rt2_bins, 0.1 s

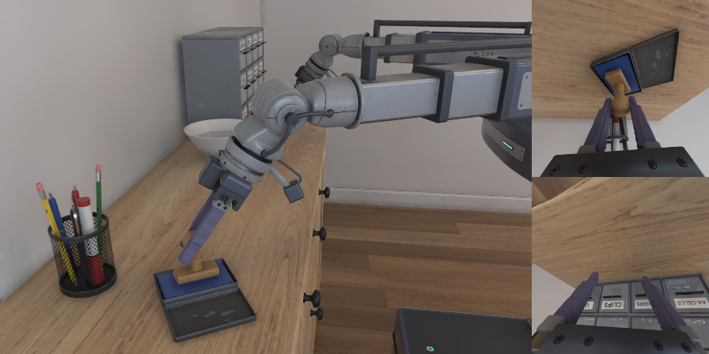R 650 -400 68, 53 -21 -82, 36 93 0, 80. L 692 501 65, 53 15 -83, -27 96 0, 30. Camera 485 1051 398, 16 -92 -36, -99 -16 -1

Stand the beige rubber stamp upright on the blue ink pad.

0 128 128 128 128 128 128 0 128 128 129 128 127 128 76
